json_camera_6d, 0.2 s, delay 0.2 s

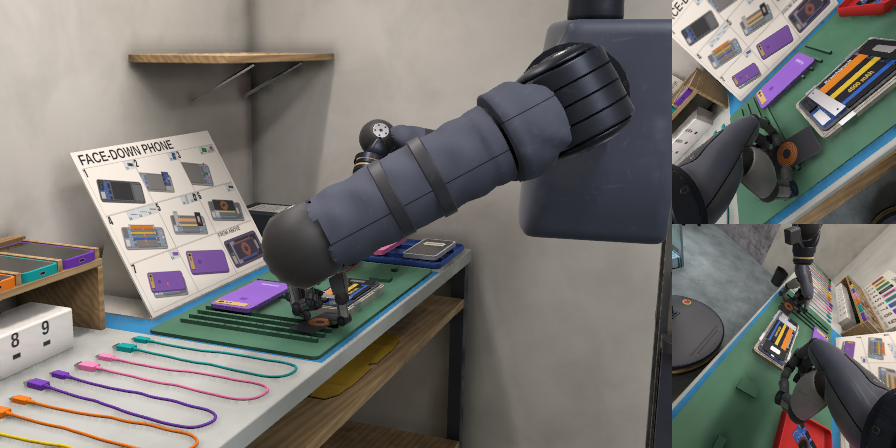R 51 46 1625, -1 98 20, -41 18 -90, 0, tips 18 39 106, 19 51 107, 7 44 69, -10 41 61, -22 40 55. L -26 158 1365, 1 98 20, 86 9 -51, 20, tips 16 -23 106, 17 -71 106, 6 -45 66, -10 -42 58, -22 -41 53. Base. Camera 1291, 0 -98 -20
{"right": {"position": [0.051, 0.046, 1.625], "rotation": [0.914, 0.086, -0.397, -0.406, 0.180, -0.896], "gripper": 0.000, "thumb": [0.018, 0.039, 0.106], "index": [0.019, 0.051, 0.107], "middle": [0.007, 0.044, 0.069], "ring": [-0.010, 0.041, 0.061], "little": [-0.022, 0.040, 0.055]}, "left": {"position": [-0.026, 0.158, 1.365], "rotation": [0.516, -0.174, 0.839, 0.857, 0.095, -0.507], "gripper": 0.020, "thumb": [0.016, -0.023, 0.106], "index": [0.017, -0.071, 0.106], "middle": [0.006, -0.045, 0.066], "ring": [-0.010, -0.042, 0.058], "little": [-0.022, -0.041, 0.053]}, "base": [0.000, 0.000, 0.000]}

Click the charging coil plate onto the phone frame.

{"right": {"position": [0.051, 0.045, 1.625], "rotation": [0.914, 0.086, -0.397, -0.406, 0.180, -0.896], "gripper": 0.000, "thumb": [0.017, 0.041, 0.105], "index": [0.020, 0.050, 0.107], "middle": [0.007, 0.044, 0.069], "ring": [-0.010, 0.041, 0.062], "little": [-0.021, 0.040, 0.055]}, "left": {"position": [-0.026, 0.147, 1.363], "rotation": [0.516, -0.174, 0.839, 0.857, 0.094, -0.507], "gripper": 0.017, "thumb": [0.017, -0.024, 0.106], "index": [0.017, -0.069, 0.107], "middle": [0.006, -0.044, 0.074], "ring": [-0.010, -0.041, 0.066], "little": [-0.022, -0.039, 0.060]}, "base": [0.000, 0.000, 0.000]}
